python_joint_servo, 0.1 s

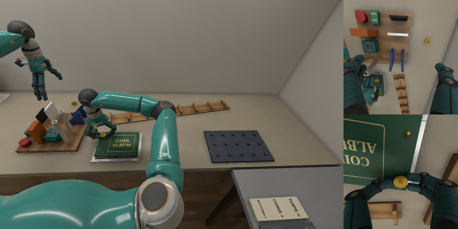R joints 117 34 -69 95 -89 96 165, 467 38 33, 0 -1 -100, -19 98 -1, 25, tips 0 -23 129, 12 19 130, -12 19 130. L joints 141 64 -92 63 -68 103 30, 608 261 219, 0 0 -100, 100 0 0, 126, tips 0 83 140, 12 -82 142, -12 -82 142. Torso joints 350. Base. Camera -32 -229 651, 72 -9 -68, -6 -100 6
right.servo_j([2.036, 0.594, -1.199, 1.651, -1.549, 1.681, 2.887])
right.gripper.move(0.025)
right.move_thumb(0.000, -0.023, 0.129)
right.move_index(0.012, 0.019, 0.130)
right.move_middle(-0.012, 0.019, 0.130)
left.servo_j([2.467, 1.114, -1.609, 1.102, -1.191, 1.801, 0.520])
left.gripper.move(0.126)
left.move_thumb(0.000, 0.083, 0.140)
left.move_index(0.012, -0.082, 0.142)
left.move_middle(-0.012, -0.082, 0.142)
torso.move(0.350)
base.move(0.000, 0.000, 0.000)

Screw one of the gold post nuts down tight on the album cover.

right.servo_j([2.036, 0.594, -1.199, 1.651, -1.548, 1.680, 2.888])
right.gripper.move(0.030)
right.move_thumb(0.000, -0.024, 0.129)
right.move_index(0.012, 0.023, 0.130)
right.move_middle(-0.012, 0.023, 0.130)
left.move_middle(-0.012, -0.081, 0.142)
